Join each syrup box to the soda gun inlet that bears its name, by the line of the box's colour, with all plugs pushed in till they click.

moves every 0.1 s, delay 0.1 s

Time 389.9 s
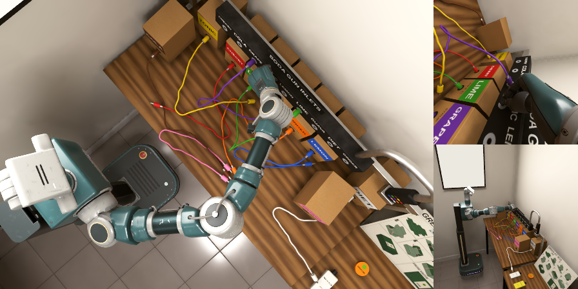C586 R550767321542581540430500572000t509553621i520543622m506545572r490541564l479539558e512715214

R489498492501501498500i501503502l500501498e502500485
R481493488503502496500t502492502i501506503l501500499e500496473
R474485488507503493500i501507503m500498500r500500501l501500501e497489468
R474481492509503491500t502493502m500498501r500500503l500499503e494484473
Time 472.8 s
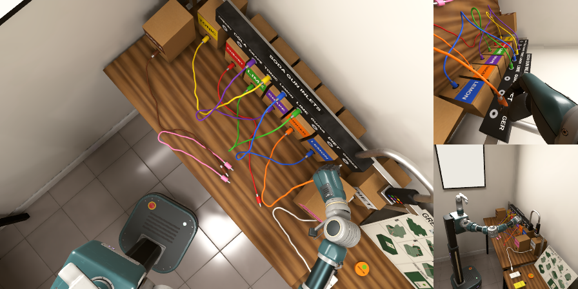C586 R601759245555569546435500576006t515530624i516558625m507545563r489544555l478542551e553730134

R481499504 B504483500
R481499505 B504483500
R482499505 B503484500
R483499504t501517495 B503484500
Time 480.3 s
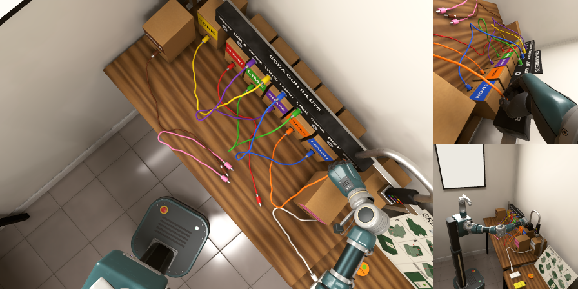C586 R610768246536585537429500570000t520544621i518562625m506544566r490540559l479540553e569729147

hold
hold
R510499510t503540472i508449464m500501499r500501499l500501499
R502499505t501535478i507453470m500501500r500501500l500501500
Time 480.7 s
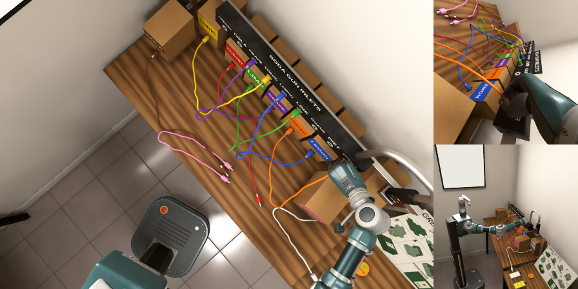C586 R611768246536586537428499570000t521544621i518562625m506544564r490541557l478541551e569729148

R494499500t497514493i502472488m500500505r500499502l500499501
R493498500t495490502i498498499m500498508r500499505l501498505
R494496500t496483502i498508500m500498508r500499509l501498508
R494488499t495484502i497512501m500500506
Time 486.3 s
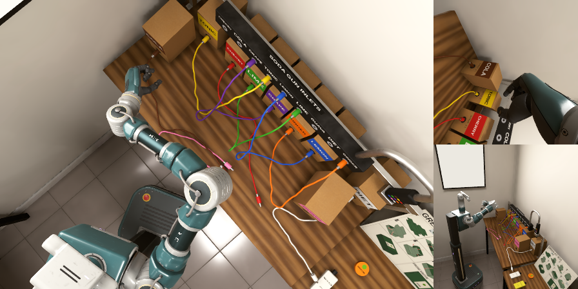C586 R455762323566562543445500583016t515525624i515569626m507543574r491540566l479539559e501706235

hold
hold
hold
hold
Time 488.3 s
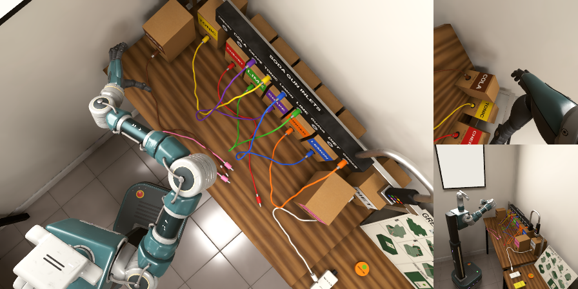C586 R445762328564562546442500581096t515464607i521629607m504629609r487624608l469621589e493706241

R497505503500499499500t500505504i500495504m500496504r500500501l502500500
R496514509501498498500t500505505i500495504
R493527517502497497500i500496504r500496504
R491537524503496496500t500503502i500499501m500499501
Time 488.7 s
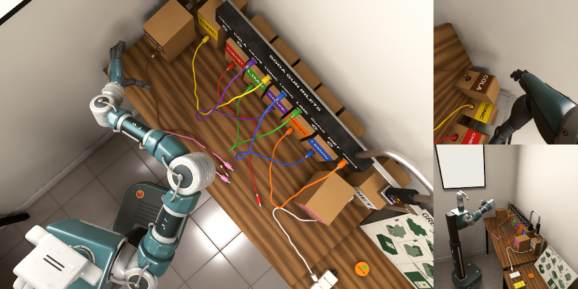C586 R444767332564560548440500580096t515468611i521625611m504625613r487625609l470621588e492710244

R490544529504495496500t500512507i500493504m500496502e483533520
R490546530505494495500t500502501i500499501m500499500e481534519
R490546530505494495500t500507504i500494503m500496501e484543517
R492545530504494496500t500494497i500503499m500502499e487552515
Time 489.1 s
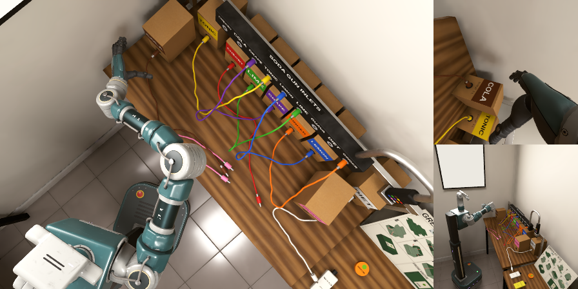C586 R441783343564554554435500576096t515474614i521622613m504623614r487625610l471621589e486720250

R497546530504495497500e486550512
R504545531504496497500
R509542530503497498500i500501499
R516539528502498499500e493550500
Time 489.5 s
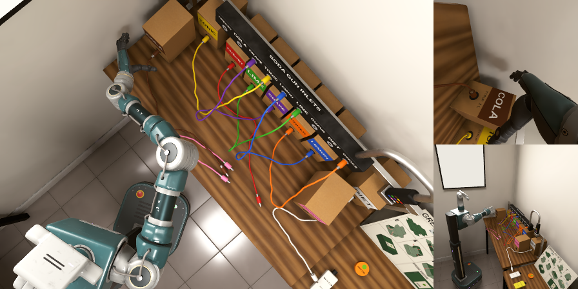C586 R441801355563548560431500572096t515470612i521624613m504624613r487625610l471621589e480738255

R518531523501498499500e498552497
R517524516e499542495
R511513509e498525496
R505505503e498514499
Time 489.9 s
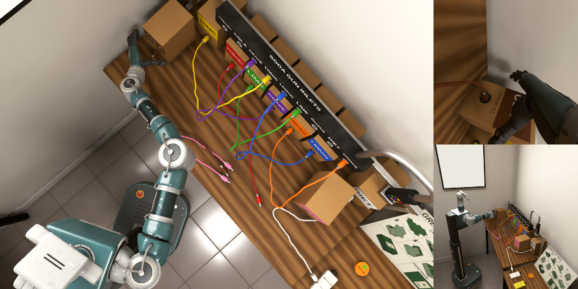C586 R448813364563547562430501571096t515469612i521624612m504625613r487625610l471621589e478758254

Re500510498
R499500499
hold
hold
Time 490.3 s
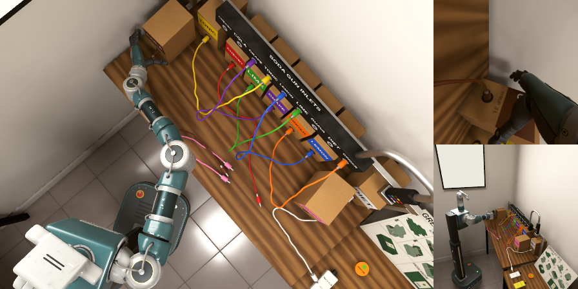C586 R448814365563547562430500571096t515469612i521624612m504625613r487625610l471621589e478760254

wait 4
R500499499
hold
hold
hold
R501500499502499498500t500495494i500506495m500506495r500506495l499504495
R503500499504498497500t500494494
R505501499505497495500l499504495
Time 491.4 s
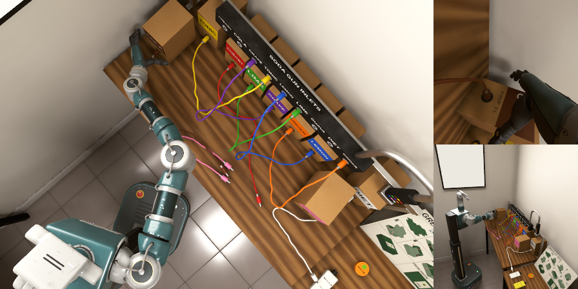C586 R449814365563544564429500570096t515465608i521628609m504629610r487629606l470623586e479761253

R505501499506497495500
R505501499506497495500
R505501500505497495500
R508500503505497495500
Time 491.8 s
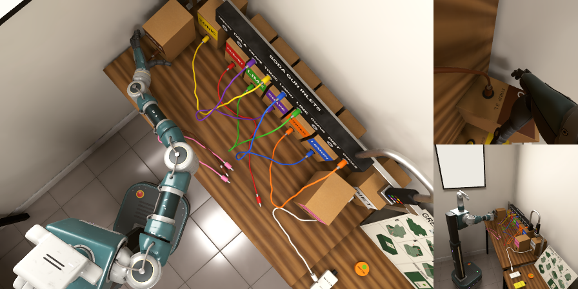C586 R451814365563535570426500567096t515463606i521630607m504631608r487631605l469625584e482763252

R509500505505497496500
R510500507504498497500
R509500507502498498500
R505499505501499499500
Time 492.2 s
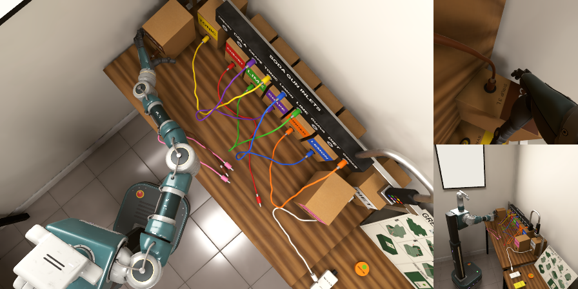C586 R455814368562528573423500564096t515463606i521630607m504631608r487631605l469625584e482765251

hold
hold
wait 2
Rt500505505i500494505m500494505r500493505l502495506
Rt500511509i500488509m500488509r500488510l502490511
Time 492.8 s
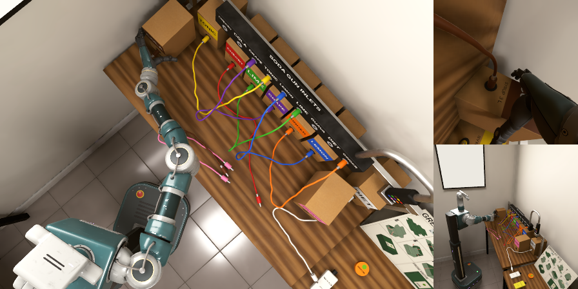C586 R456814369562528574423500564096t515463606i521630607m504631608r487631605l469625584e482765251

Rt500512509i500487510m500488510r500487510l502489511
Rt500510507i500488509m500488509r500488509l501489510
Rt500506504i500489508m500488508r500487508l500501499
Rt500504502i500501498m500487506r500494503
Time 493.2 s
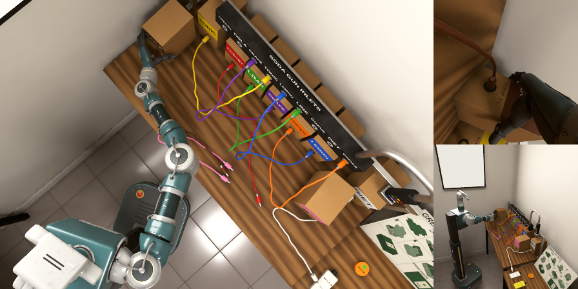C586 R455814369561528574423500564096t515477617i521616619m504616620r487616617l471614595e481765251

Rt500504502i500503497m500494503r500502498
Rt500505502m500500499
Rt500508504m500500499
R503500498t500508504
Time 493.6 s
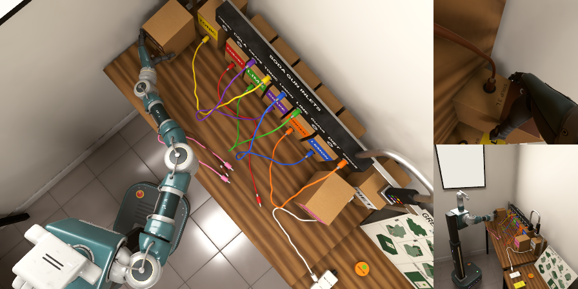C586 R455814369561528574423500564096t515482620i521618617m504612623r487616616l471618591e481765251

Rt500506502i500495503m500494502r500498501l500499501
Rt501522503i499485506m500488503r500496502
Rt502542501i499475507m500481503r501493503l501498502
Rt501545499i499474506m500479502r501491503l501498502
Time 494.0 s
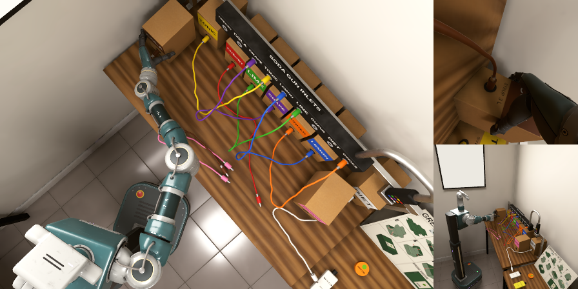C586 R455814369561528574423500564096t515490623i521616618m504613623r487617616l471617592e482765251

Ri499474506m500478502r501491503l500498502
Rl500497502
Rt500541499i500476506r500494502
hold
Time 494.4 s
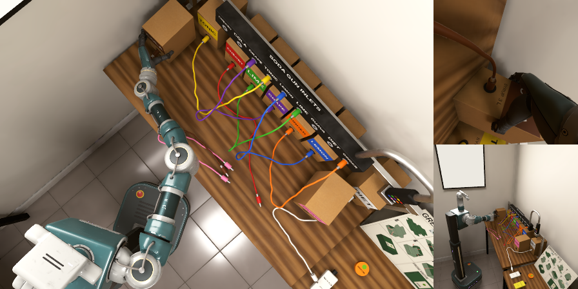C586 R455814369561528574423500564096t516494623i521613619m504611623r487613617l472615594e481765251

hold
R499500495
R495500491
R491500487
R487500484
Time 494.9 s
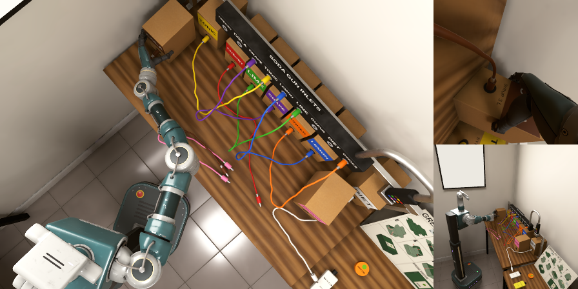C586 R455814368562528574423500564096t515494623i521613619m504611623r487613617l472614594e482765251

R483500482
R480500481t502543498i500476506m501482502r501496502l500499502
R478500481
R477500482500498500500
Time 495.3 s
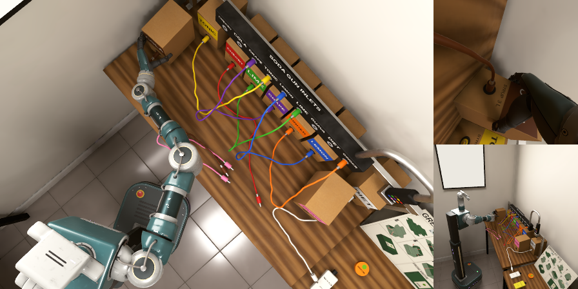C586 R453814365563528573424500566096t514495624i520612619m503611623r487613617l472614595e484765251

R479500485r501495502l500498502
Rt502535500i500481505m501484502r501496502
R484500491t502526501i500486504m500487502r501497501
Rt501517501i500491503m500490501r500498501
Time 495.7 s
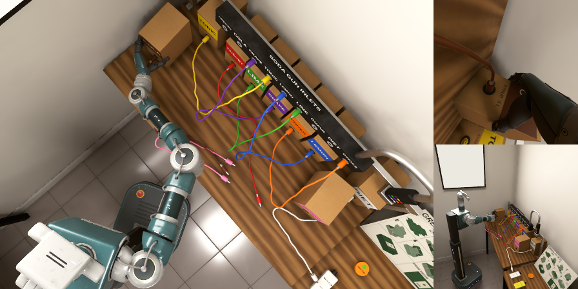C586 R451814362563527573424500565096t514493623i521611620m504611623r487612618l472613596e484766250

Rt501512501i500494502m500492501
Rt501508501i500496502m501494501r500500501l500493505
Rt501505500i500497501
R490500496t500503500i500498501m501495501l500495503
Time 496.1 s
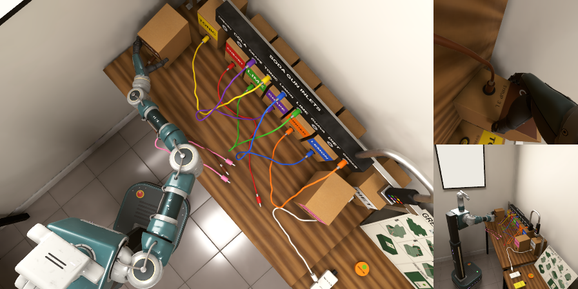C586 R449814361562527573424500565096t515492623i520611620m503610624r487612619l472611598e484766250

Rt500502500i500499500m500496501r500498501l500499501
Rt500507501i500498501m500495501r500497501l500501499
R496500493t501528502i500488503m500490501r500495502
R498500488t502550498i500478504m500484501r500493502l500496502
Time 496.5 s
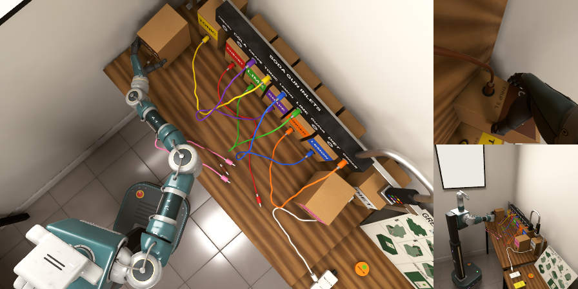C586 R447814361562527574423500564096t515490622i520611620m504609624r487610620l472608600e484766250

R501500484500501500500t503552496i500476504m501482501r501491502l500497502
R504500482500502500500t503554497i500469507m501471501
R506500481t503550499i500467509m501472501r501492502
R508500480500503500500t503540501i500472509m501474502r501493502e510500496
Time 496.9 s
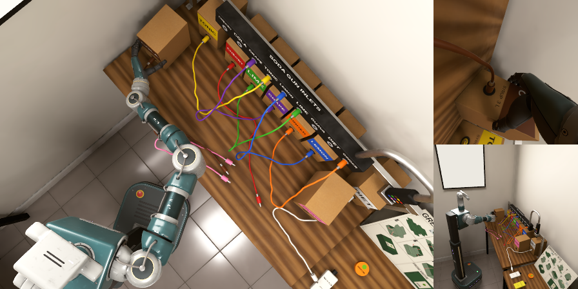C586 R448814358562527574423500564096t514496624i520612619m503612623r487613619l472607600e487766249

R508500484t502530502i500475508m501476502r501494502e506500498
Rt502519502i500479507m501478502r500494502l500499500e501501499
Rt501510502i500484506m500481503r500496501l499500500
R507501495t501505501i500487505m500482502l499501499
